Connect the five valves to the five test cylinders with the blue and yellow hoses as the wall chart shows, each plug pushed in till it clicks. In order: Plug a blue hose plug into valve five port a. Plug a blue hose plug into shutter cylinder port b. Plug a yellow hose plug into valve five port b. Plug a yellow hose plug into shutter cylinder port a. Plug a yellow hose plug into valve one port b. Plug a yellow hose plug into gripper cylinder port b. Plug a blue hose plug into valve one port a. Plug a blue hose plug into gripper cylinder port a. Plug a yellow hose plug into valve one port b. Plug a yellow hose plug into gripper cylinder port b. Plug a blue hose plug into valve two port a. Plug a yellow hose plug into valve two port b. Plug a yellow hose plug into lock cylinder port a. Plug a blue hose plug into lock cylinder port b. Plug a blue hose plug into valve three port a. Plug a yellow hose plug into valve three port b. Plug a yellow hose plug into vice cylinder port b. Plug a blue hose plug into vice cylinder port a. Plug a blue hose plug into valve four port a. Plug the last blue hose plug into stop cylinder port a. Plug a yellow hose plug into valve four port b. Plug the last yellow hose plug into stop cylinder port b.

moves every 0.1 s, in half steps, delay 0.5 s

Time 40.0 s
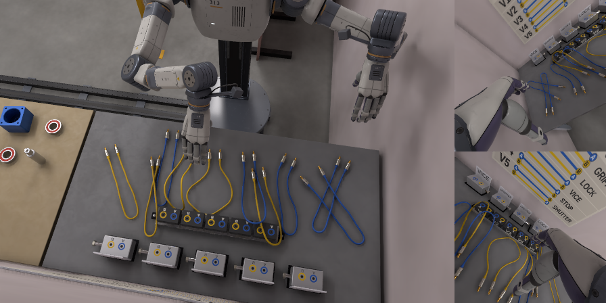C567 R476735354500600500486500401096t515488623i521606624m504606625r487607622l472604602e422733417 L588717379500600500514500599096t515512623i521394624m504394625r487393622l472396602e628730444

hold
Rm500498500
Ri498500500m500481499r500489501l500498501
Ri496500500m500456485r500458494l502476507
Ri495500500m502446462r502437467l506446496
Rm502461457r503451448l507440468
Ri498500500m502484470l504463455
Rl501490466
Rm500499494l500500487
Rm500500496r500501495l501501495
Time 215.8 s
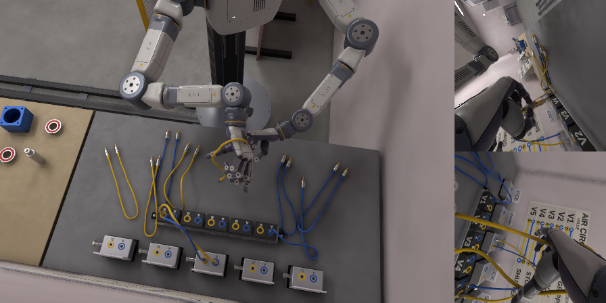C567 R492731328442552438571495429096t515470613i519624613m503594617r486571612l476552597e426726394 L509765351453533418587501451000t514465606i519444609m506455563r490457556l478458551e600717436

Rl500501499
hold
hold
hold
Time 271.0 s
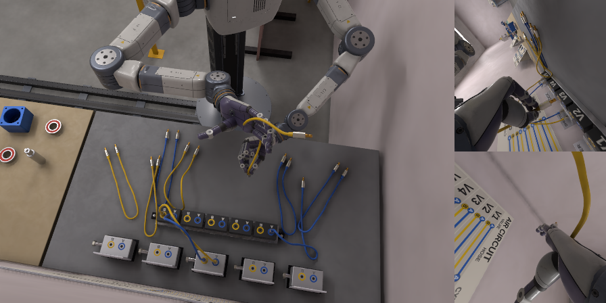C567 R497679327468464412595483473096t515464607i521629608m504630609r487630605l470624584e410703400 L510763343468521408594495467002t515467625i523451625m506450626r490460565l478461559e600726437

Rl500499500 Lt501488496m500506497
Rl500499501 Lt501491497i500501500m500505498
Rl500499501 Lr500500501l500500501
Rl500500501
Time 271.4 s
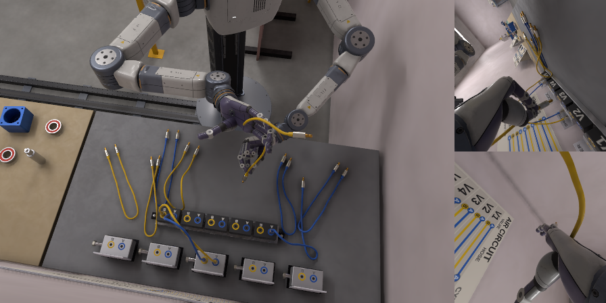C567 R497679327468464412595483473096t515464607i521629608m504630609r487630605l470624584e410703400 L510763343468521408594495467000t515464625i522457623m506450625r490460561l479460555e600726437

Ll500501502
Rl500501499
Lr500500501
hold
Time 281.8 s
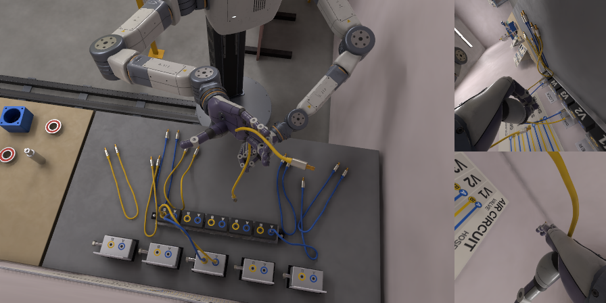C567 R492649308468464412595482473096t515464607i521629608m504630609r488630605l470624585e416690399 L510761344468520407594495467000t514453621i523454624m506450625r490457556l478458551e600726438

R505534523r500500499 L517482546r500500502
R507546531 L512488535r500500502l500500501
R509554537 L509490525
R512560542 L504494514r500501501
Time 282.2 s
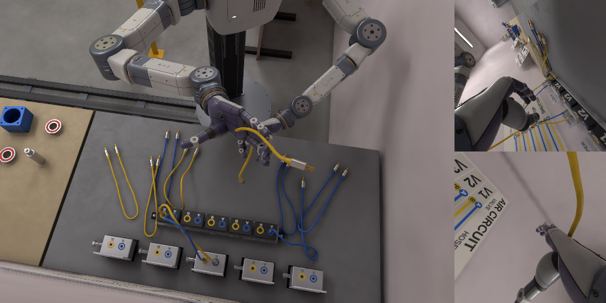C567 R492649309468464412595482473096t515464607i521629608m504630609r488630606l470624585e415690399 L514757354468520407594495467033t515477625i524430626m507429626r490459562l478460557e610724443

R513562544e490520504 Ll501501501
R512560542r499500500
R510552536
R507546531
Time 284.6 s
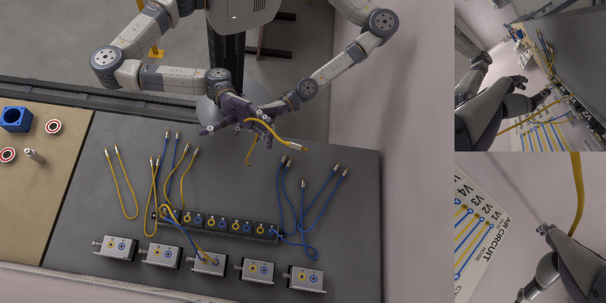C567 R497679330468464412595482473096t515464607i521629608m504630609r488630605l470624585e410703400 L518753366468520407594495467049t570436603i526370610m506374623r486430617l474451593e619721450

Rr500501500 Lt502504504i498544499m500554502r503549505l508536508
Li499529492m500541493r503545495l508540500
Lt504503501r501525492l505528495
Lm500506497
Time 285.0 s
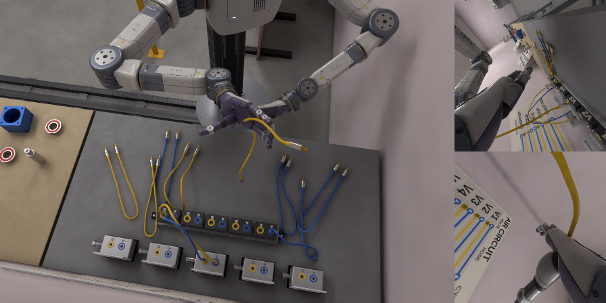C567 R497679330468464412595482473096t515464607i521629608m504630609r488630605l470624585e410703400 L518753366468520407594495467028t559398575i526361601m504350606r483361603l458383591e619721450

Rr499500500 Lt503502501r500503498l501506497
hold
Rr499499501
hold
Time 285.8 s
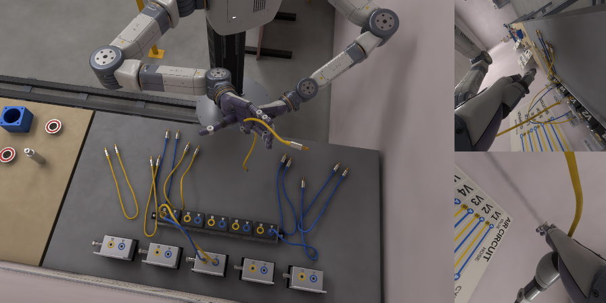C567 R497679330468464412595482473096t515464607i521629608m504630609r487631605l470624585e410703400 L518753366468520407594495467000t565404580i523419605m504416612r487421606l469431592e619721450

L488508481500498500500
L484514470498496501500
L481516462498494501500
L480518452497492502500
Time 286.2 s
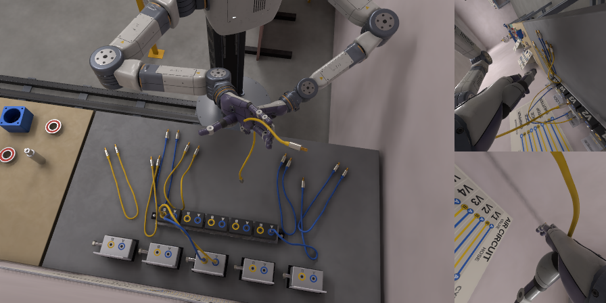C567 R497679330468464412595482473096t515464607i521629608m504630609r487630606l470624585e410703400 L518753366468520407594495467000t565404580i523419605m504416612r487421606l469431591e619721450

L476518442497492502500
L475522436497492502500
L476518430497492502500
L482516429
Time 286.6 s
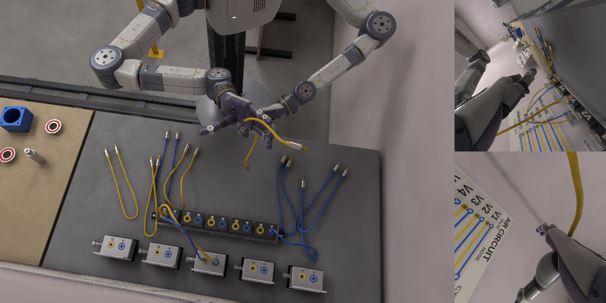C567 R497679330468464412595482473096t515464607i521629608m504630609r487630605l470624585e410703400 L516754363469520407595495468000t565404580i523419605m504416612r487421606l469431591e616723448

L488514430
L501510436
L512506448
Rr500501501 L528502466
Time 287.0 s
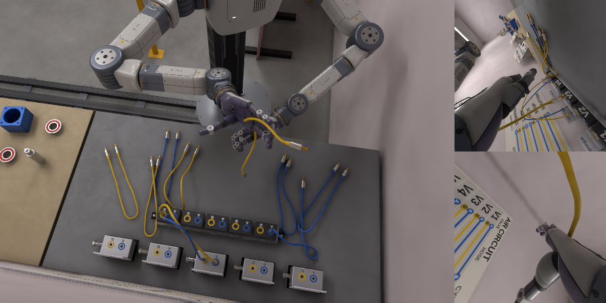C567 R497679330468465412595482473096t515464607i521629608m504630609r487630605l470624585e410703400 L512758351474518405596496473000t565404580i523419605m504416612r487421606l469431591e607729442

L536500485
L538498498
L533496501
Rr500499500 L524498501
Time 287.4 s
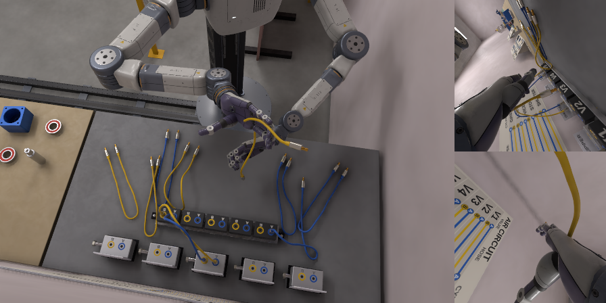C567 R497679330468465412595482473096t515464607i521629608m504630609r487630605l470624585e410703400 L509761337476517404597496475000t565404580i523419605m504416612r487421606l469431591e596731437

L514498501
Rr500500499 L507500500
hold
Rr499500499
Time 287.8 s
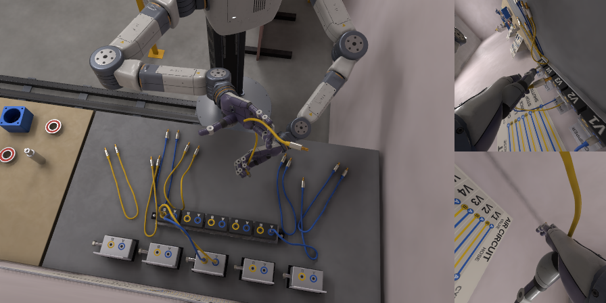C567 R497679330468464412595482473096t515464607i521629608m504630609r488631606l470624585e410703400 L515761332476517404597496475000t565404580i523419605m504416612r487421606l469431591e596730436

Li499513493m500515492r501514492l501511493
hold
Li500512492m501513491r501512491l501510493
Li500510491m501511490r500510490l501508492
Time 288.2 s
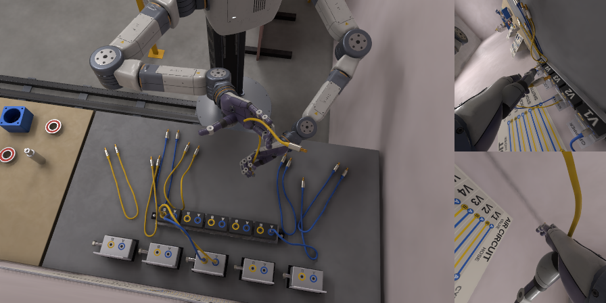C567 R497679330468464412595482473096t515464607i521629608m504630609r488630606l470624585e410703400 L519761332476517404597496475000t565404580i523419605m504416612r487421606l469431591e598729437

Li500509491m500510490r500509490l501507491
Li500508490m500509489r500508489l501505491
Li500506490m500507489r500506489l500504491
Li500506490m500506488r501506489l500504491
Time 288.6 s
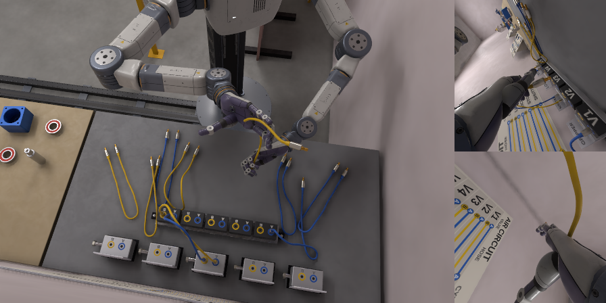C567 R497679330468464412595482473096t515464607i521629608m504630609r487630605l470624585e410703400 L519761332476517404597496475000t565404580i522430599m504428605r487433600l469440586e598729437

Li500506489m500507488r500506488l500504491
Rr500501501 Li500506489m500506488r500506488l500504491
Li500501497m500503495r500503495l500502496
Li500499500r500499500l501500500
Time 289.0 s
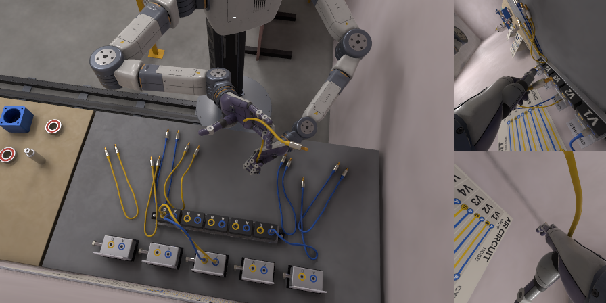C567 R497679330468464412595482473096t515464607i521629608m504630609r487630605l470624585e410703400 L519761332476517404597496475000t565404580i523442588m505441592r487445587l471449575e598729437

Lt499500499i500500499m500500499r500500499l501500500
Rr500499500 Li500500498r500500499
Lt498499500i500500498m500500498r500500498l499500499
Lt494497499i500500498m500500498r500500498
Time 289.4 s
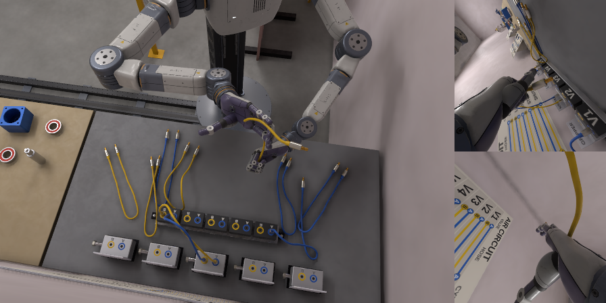C567 R497679330468464412595482473096t515464607i521629608m504630609r487630605l470624585e410703400 L519761332476517404597496475000t565404580i523449573m505449576r488452571l471454563e598729437

Rr499500499 Li500500497m500500497r500500497l500500499
Lt496498499i500500497m500500497
Lt496499499i500500497m500500497r500500497l500500499
Li500500497m500500497l500500499
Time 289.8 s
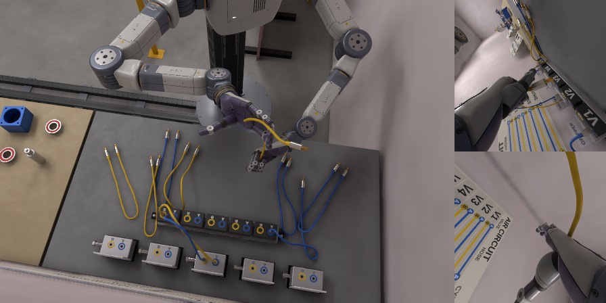C567 R497679330468464412595482473096t515464607i521629608m504630609r488630606l470624585e410703400 L519761332476517404597496475000t564404580i523450571m505450574r488453569l472455562e598729437

Lm500500497r500500498
Lt499499500i500503511m500502503r500501500l500500499
Lt500498499i499490539m500499529r501505514l500502505
Rr500501500 Lt499496498i501450549m500466554r500485544l500496525
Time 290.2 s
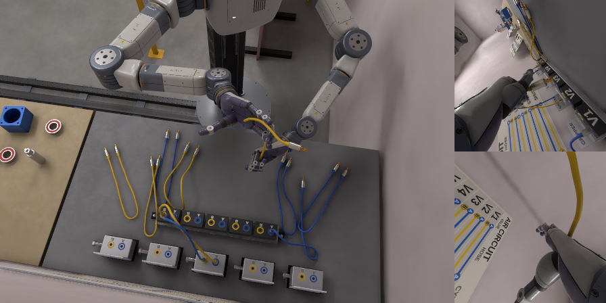C567 R497679330468464412595482473096t515464607i521629608m504630609r487629605l470624585e410703400 L519761332476517404597496475000t558401579i523449568m505450570r488453566l471455561e598729437

Lt503498497i504411521m500413540r497439551l497467542
Lt500498497i505420490m503401502r494402517l490428523
Lm498435479r495420488l490432500
Lt499500501i501493494m498486491r498467484l494463487
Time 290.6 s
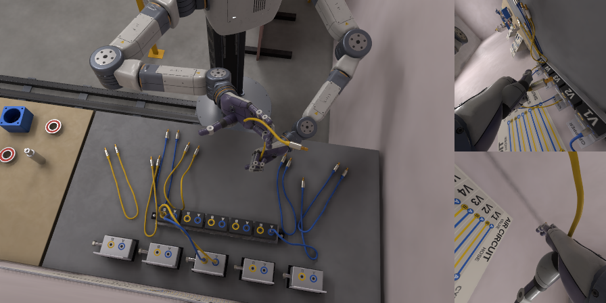C567 R497679330468464412595482473096t515464607i521629608m504630609r487630605l470624585e410703400 L519761332476517404597496475000t555400578i523451568m505451568r488453564l471455559e598729437

Lt502503504i499523515m498507506r500497497l498491494
Rr500499501 Lt502512512i496572515m500554520r501529516l500507505
Lt496523519i495592478m501595493r505579509l505541514
Lt483531521i496566447m501590452r507596467l514574493
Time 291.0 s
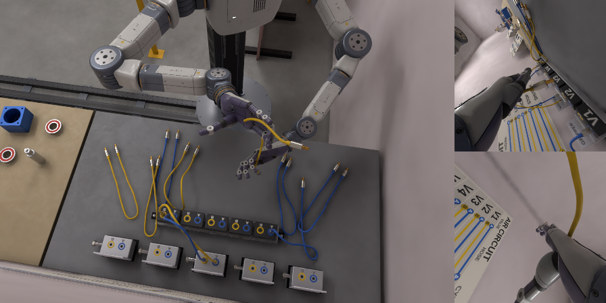C567 R497679330468464412595482473096t515464607i521629608m504630609r487630605l470624585e410703400 L519761332476517404597496475012t557397575i526369608m506371620r485394620l467420603e598729437

Lt480526516i498525456m497547440r505565443l515566460
Lt484515507r502520451l517531453
Lt490507502i500500493l503503468
Rr499500499 Lt493503500i500500495m501500496
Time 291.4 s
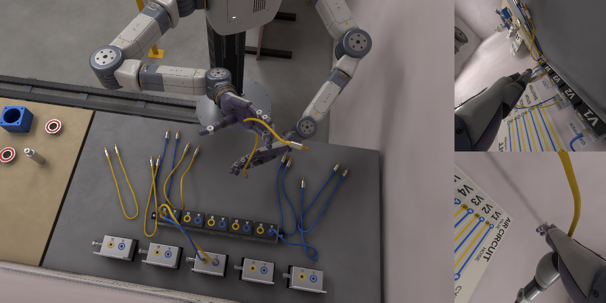C567 R497679330468464412595482473096t515464607i521629608m504630609r488630605l470624585e410703400 L519761332476517404597496475004t557401581i525392618m505371620r483369609l461385592e598729437

Lt496503500i500500495r500499497l499498492
R502500499 Lt497504500i501499495m500500499
R505498490r500501500 Li501499495l500500497
R512498478 Lt498503501i501498495l500501500
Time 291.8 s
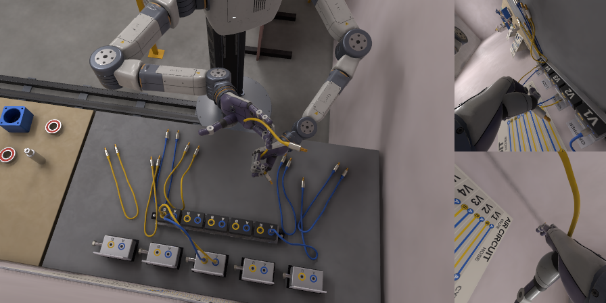C567 R497679330468464412595482473096t515464607i521629608m504630609r488629606l470624585e410703400 L519761332476517404597496475000t537432602i520459569m505460568r490463566l478463564e598729437

R518496468e520494487 Lt497502501i502498495l500501501
R523496460e528490485 Li502497495l501501502
R521496461 Lt497501502
R520496467 Lt497498501l501500502
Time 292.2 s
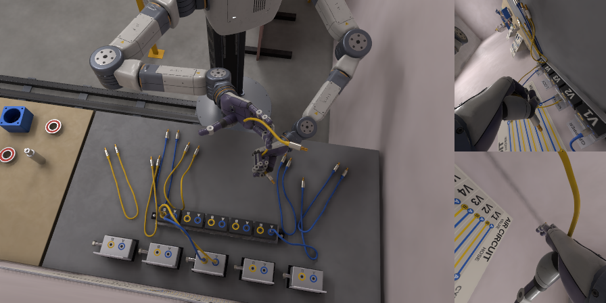C567 R497679330468464412595482473096t515464607i521629608m504630609r487629605l470624585e410703400 L519761332476517404597496475000t536436600i519460566m506460564r490462559l477460550e598729437

R515494474
R510498482 Lt497500502l501501501
R505498490 Lt497500502i501499498l500500501
Ll500500501
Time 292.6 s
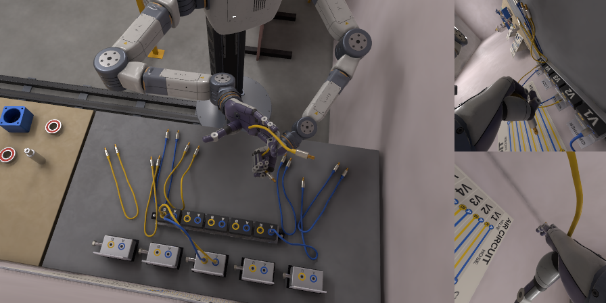C567 R500678324468465412594482473096t515464607i521629608m504630609r488630605l470624585e414702397 L519760332476517404597496475000t537438600i520458563m505460564r490462558l477461550e598729437

Lt497499502l500500502
Lt497498502
Lt497498501i501500498
Lt497497499l500501501
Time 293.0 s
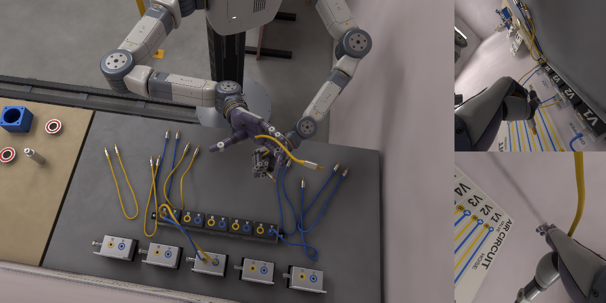C567 R504678318468465412595482472096t515464607i521629608m504630609r488630605l470624585e419702395 L519761332476517404597496475000t537437601i521457562m505460564r490462558l478462552e598729437

R498498501 Lt496496498
R498494501r500499500
R498488501 Lt496496498i501501498
R500486500
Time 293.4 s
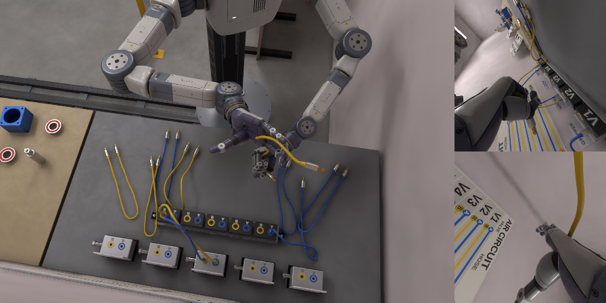C567 R504677318468464412595482473096t515464607i521629608m504630609r488630605l470624585e419702395 L519761332476517404597496475000t537437603i521457563m505460564r490462558l478462554e598729437

R499488498 Lt496496497l501500500
R499488498 Li500501498
R499486498r500501500 Lt496495497i500502498
R497486499 Li500502499l500500499
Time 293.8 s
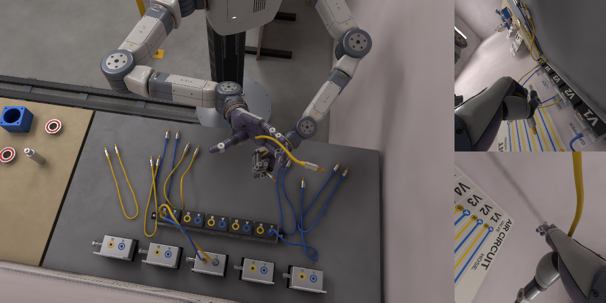C567 R504677318468464412595482473096t515464607i521629608m504630609r488630605l470624585e419702395 L519761332476517404597496475000t537436603i521457563m505460564r490462558l478463555e598729437

R497486499r499501500
R497484499 L501502502t496495497l500499499
R499484498
R499484498r500499500 Lt496495497
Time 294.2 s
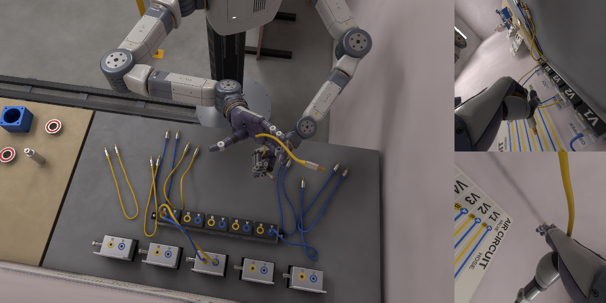C567 R504675318468464412595482473096t515464607i521629608m504630609r488629605l470624585e419701395 L519760332476517404597496475000t537436602i521457563m505460564r490462558l478463555e598729437

R499484498
R496482498 Lt496495497
R496482498
R496482498 Ll501500501
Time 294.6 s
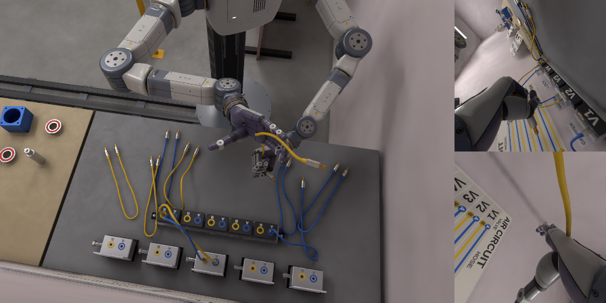C567 R503672318468464412595483473096t515464607i521629608m504630609r487630605l470624585e419700395 L519760332476517404597496475000t537435602i521458563m505460564r490462558l478463554e598728437

R499482498r500501500 Lt496496497
R498480497 Ll501501501
R496478498 L501512502496500500500t496496497l500501500
R496478498 Li501500499
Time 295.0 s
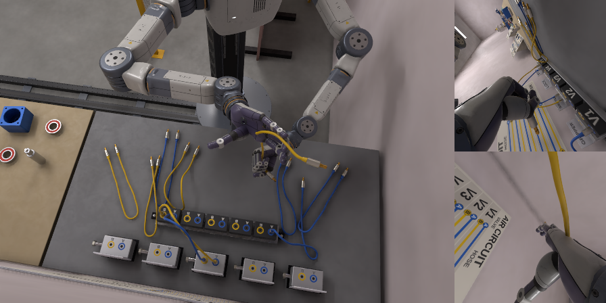C567 R504670318468463413595483473096t515464607i521629608m504630609r488629605l470624585e419699395 L519760332476518405597496475000t536435602i520458563m505460564r490462558l478462554e598727437

R496478498 L502516503
R495476496e499476503
R495474496 Lt497497498i502500499
R493472497 Ll500500499
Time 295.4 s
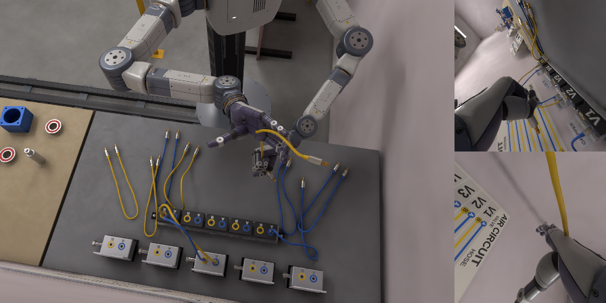C567 R504668317469461413595483473096t515464607i521629608m504630609r488630605l470624585e419699395 L519759332476519405597497475000t535434601i520459563m505460564r490462559l479462555e598726437

R493474497r500499500 Lt497497499
R492472495 Lt497498499
R493470493 Lt498498500i502499500
R494468494r499500500
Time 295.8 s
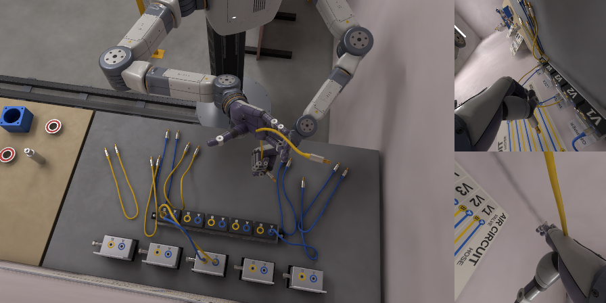C567 R504666317469460414595484473096t515464607i521629608m504630609r488630605l470624585e419698395 L519758332476519405597497475000t535434601i520459563m505460564r490462558l478463555e598726436

R492464495 Lt498499500
R491462496 Ll501499500
R500500500500500500500r499501500 L500500500500500500500i503499500
Lt498500500
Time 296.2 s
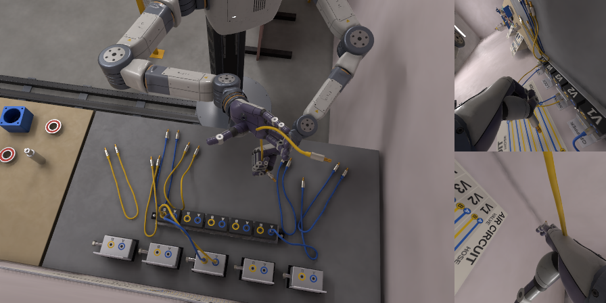C567 R504664318469459414595484474096t515464607i521629608m504630609r488630605l470624585e419696396 L519757332477519405597497476000t535433600i520459563m505460564r490462558l478463554e598725436

hold
Rr500499500
Lt497501501
hold
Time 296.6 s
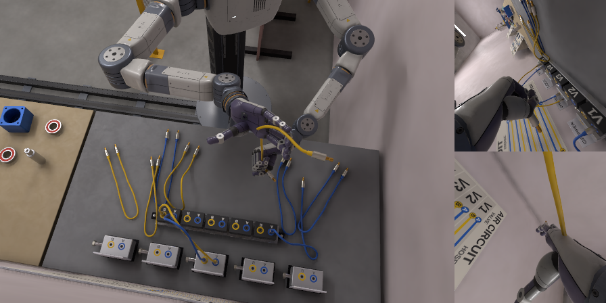C567 R504663317470458414595485474096t515464607i521629608m504630609r488630605l470624585e419696396 L519757332477520405597497476000t535433601i520458563m505460564r490462558l478463554e598724436

Lt497502502l500501500
hold
Lt497502502i500499500
R499492498 Lt497502502
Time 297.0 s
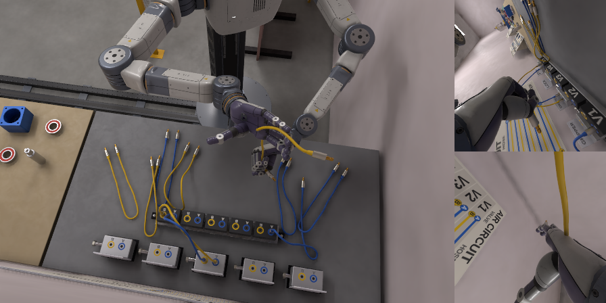C567 R504663317470456416595485474096t515464607i521629608m504630609r487630605l470624585e419697395 L519756332477521405597497476000t535433600i522458563m505460564r490462558l479462554e598722436

R499486498
R497482499 Lt497502502i500499500
R496482498 Lt497503502
R496480498r500501500
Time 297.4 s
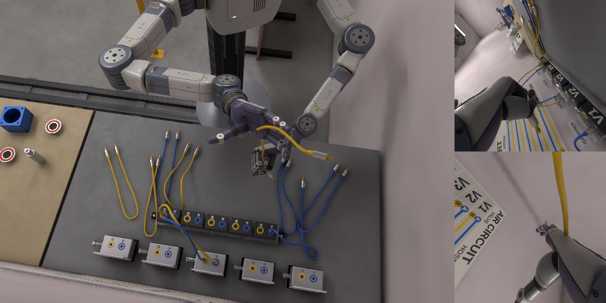C567 R504663318470456415595485474096t515464607i521629608m504630609r487630605l470624585e419697395 L519756332477521405597497476000t535433601i522458563m505460564r490462558l478463554e598723436

R496480498
R498478497
R495476496 Lt498502502
R495474496r500499500 Ll501499500
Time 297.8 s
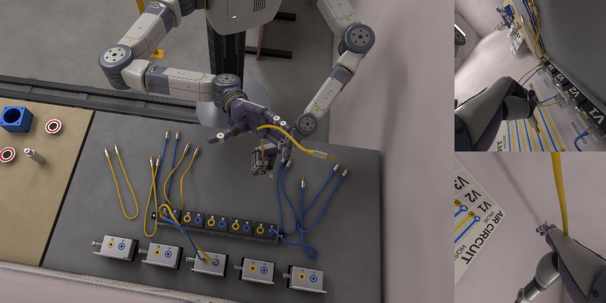C567 R504662318470456415595485474096t515464607i521629608m504630609r487630605l470624585e419696395 L519755332477521405597497476000t535434601i521458564m505460564r490462558l478463554e598722436

R493472497
R495470496
R492470495
R492468495 Li502498500
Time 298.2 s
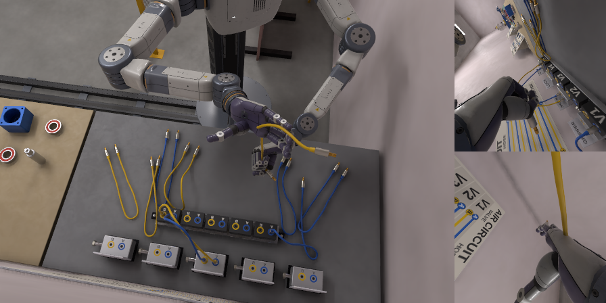C567 R504661318471455416596486474096t515464607i521629608m504630609r488631605l470624585e420696395 L519755332477522405597498476000t534435601i520459564m505460564r490462558l478463554e598721435

R492466495
R492464495
R490462495r499500501 Ll500501500
R490460495 Lt499502502
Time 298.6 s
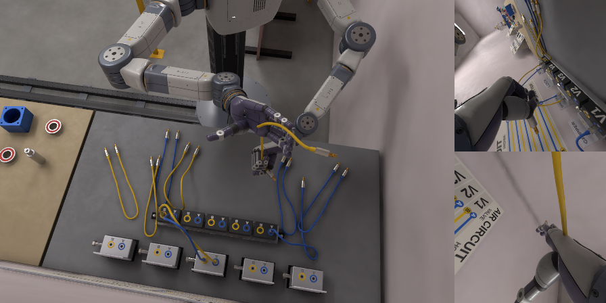C567 R504659318471453416596486475096t515464607i521629608m504630609r488630605l470624585e420695395 L518754331477522405597498476000t534435602i520459564m505460564r490462558l479462555e598720435

R490458495e503464505
R490456495
R489454493 Li503498500m501499500
R487454494r500500499 Lt499502502
